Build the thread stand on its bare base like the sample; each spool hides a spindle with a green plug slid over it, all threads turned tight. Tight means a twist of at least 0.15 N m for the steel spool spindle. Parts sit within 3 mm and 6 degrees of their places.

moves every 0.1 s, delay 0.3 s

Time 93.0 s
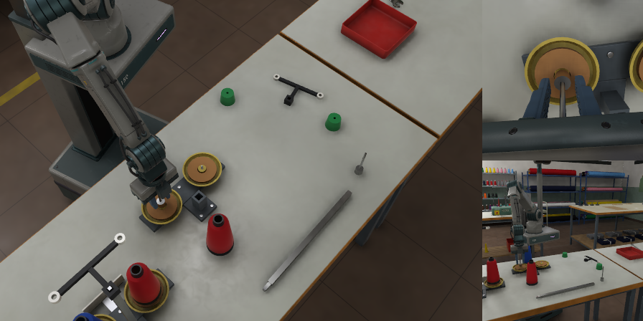C560 R451803397501600499571500571031e412681443

R500501500500440501500
R500500500499440501500e480514492
R500500500499440500500
R500500500500440500500
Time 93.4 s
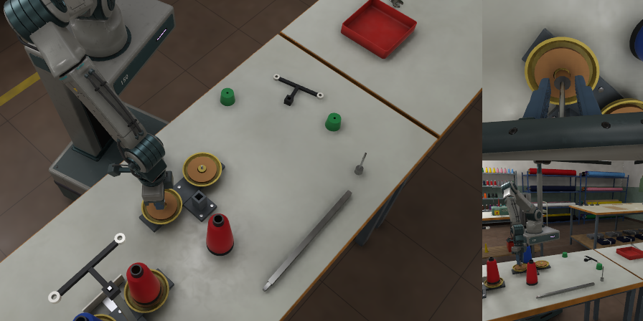C560 R451803397501600500485500599031e403684440

R500500500500440500500
R500501501499440500500
R500501501499440500500e483516493
R500502500499448500500
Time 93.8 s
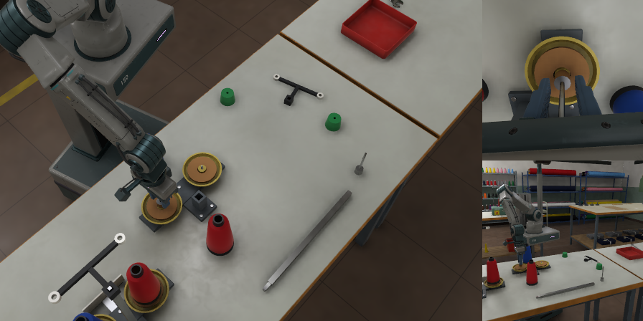C560 R451803397501600500416500555031e395690437

R500502499500486500500
R500501500500529500469
R501499501501555500500e514487505
R500499501501561500500
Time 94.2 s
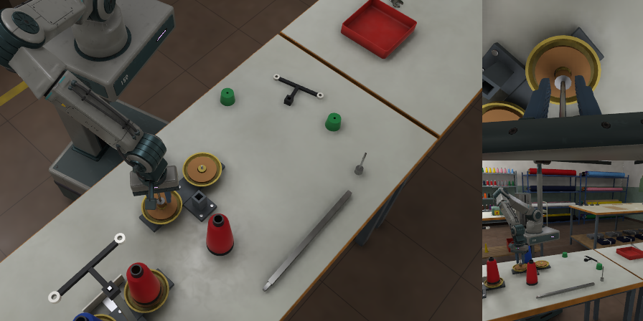C560 R451804397500600500402500478031e388696434

R500499501501561500500
R500500500500560500500
R500500500500560500500e517487507
R500500500501560500500
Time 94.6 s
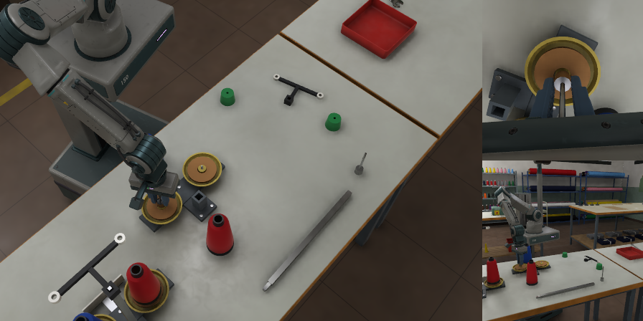C560 R451804397501600500406500533021e393692435

R500500500501560500500
R500500500501560500500
R500500500500560500500
R500500500500560500500
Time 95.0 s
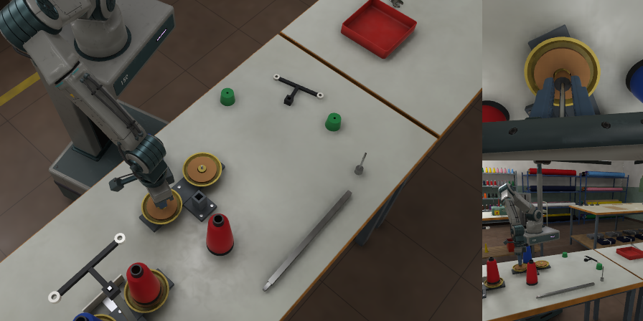C560 R451804397501600500462501592021e400687438

R500500500501560500500e520492508
R500500500501560500500
R500500500501561500500
R500500500500561500500
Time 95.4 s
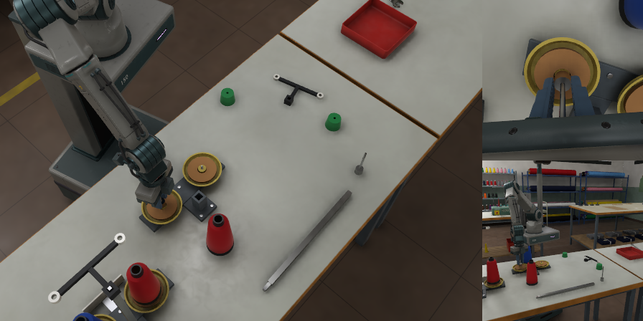C560 R451804397501600499543500590021e409682442

R500500500500560500500
R500500500500560499500e519496508
R500500500500560499500
R500500500500560500500
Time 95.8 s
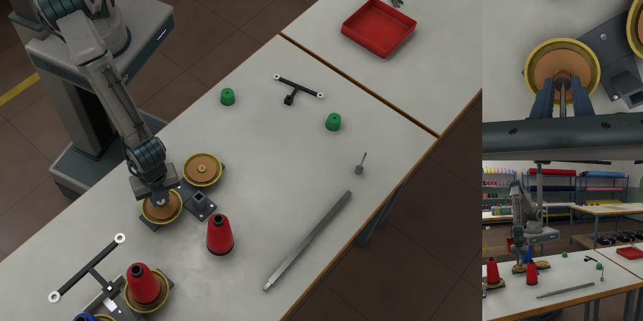C560 R451804397500600499596500528021e418679445

R499500500500560500500
R499500500500560500500
R499500500501560499500e518501507
R499500500500560499500
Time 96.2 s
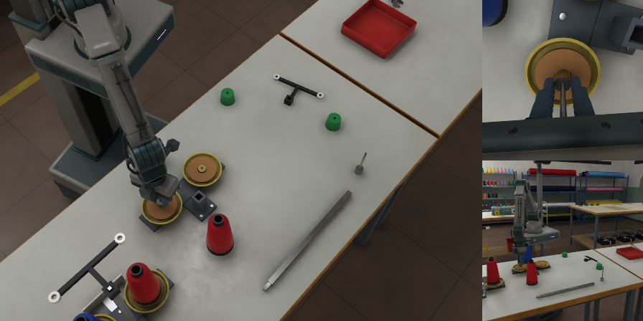C560 R451804397500600499585499447021e427678449

R499500500500560500500
R499500500500560501500
R499500500501560500500e519504508
R499500500501560500500
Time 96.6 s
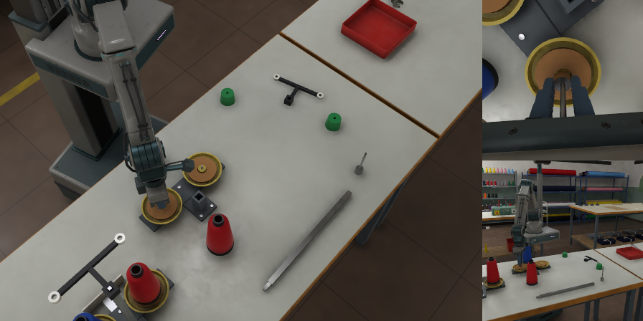C560 R451804397501600499518499402021e435678452

R499500500500560500500
R499500500500556500500
R499500500500536500500
R499500500500515500500
